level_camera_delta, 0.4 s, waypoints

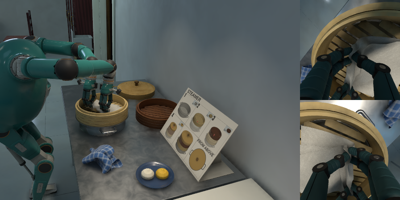R -207 625 1206, -8 98 -17, -41 -19 -89, 0, tips 0 -8 145, 12 4 147, -12 4 146. L -309 626 1252, -8 98 -17, 40 19 90, 0, tips 0 11 144, 12 -2 146, -12 -2 145. Base. Camera 764, 2 42 91, 100 -6 0

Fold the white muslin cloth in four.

R496514486498500500500t500526484i500478488m500480489 L494516489498500501500t500477487i500518490m500518490 B500500500
